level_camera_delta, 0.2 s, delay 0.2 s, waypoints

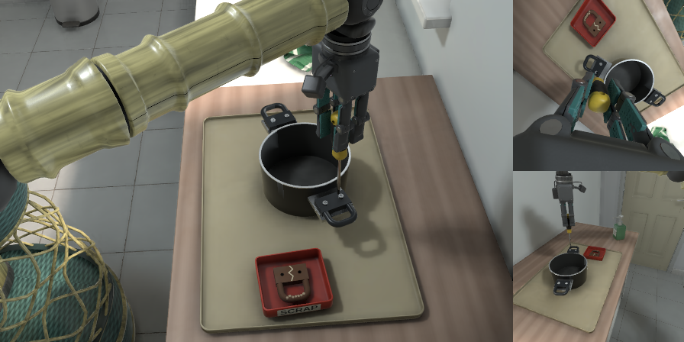R 96 591 632, 1 100 -1, -55 1 83, 27. Camera 836, -4 73 68, 100 5 0

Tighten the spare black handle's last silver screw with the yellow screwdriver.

R504502503500535499491
